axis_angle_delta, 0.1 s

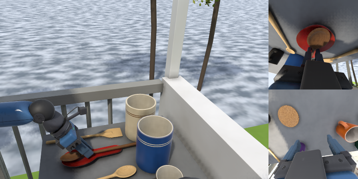R 561 -286 141, 0 0 -100, 0 -100 0, 94. L 463 179 30, 55 -5 -83, -9 99 -12, 16. Base. Camera 457 -391 585, 25 84 -48, 96 -27 3

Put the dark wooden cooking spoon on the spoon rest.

left position: 0.0 0.0 0.7
base: 0.0 0.0 0.0
